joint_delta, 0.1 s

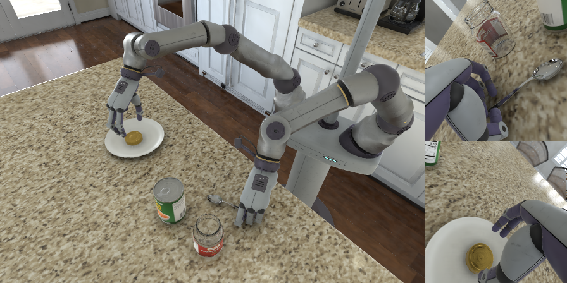R joints 15 39 43 -3 59 -27, 637 -486 76, 0 0 -100, 99 11 0, 72, tips 16 7 137, 27 95 138, 6 96 138, -11 31 88. L joints -33 53 79 -62 49 85, 647 -23 -5, -1 1 -100, -97 -26 1, 4, tips 17 -33 113, 25 -70 114, 5 -37 98, -11 -31 88. Camera 1035 133 666, -58 -42 -70, -59 81 1

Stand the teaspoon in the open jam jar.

R500500499500500500501t500500500i500500500m500500500r500500500 L503502510488491514501t500500500i500500500m500500499r500500500
